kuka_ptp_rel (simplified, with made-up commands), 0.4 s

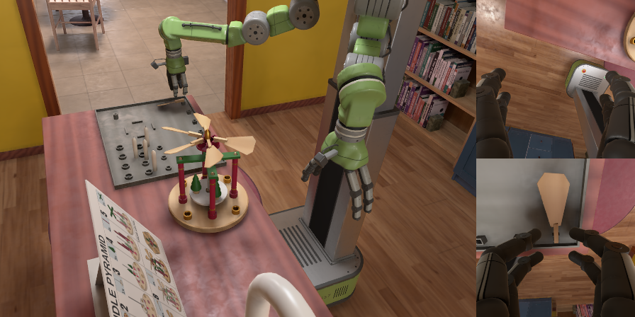R joints 29 -10 64 38 34 -114 99, 443 -414 79, -7 -4 -100, 0 -100 4, 36, tips 18 -26 147, 18 26 147, -18 26 147, -18 -26 146. L joints 50 -25 96 45 68 -157 124, 334 497 279, 0 1 -100, 27 -96 -1, 126, tips 18 74 147, 18 -74 147, -18 -74 147, -18 74 147. Torso joints 832. Base. Camera 810 1034 879, -32 -72 -61, -93 38 4

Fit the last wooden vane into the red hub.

R: PTP_REL {A1 -0.02, A2 2.02, A3 -3.46, A4 -0.98, A5 -1.78, A6 3.46, A7 -1.62}
R: GRIP(36.2)
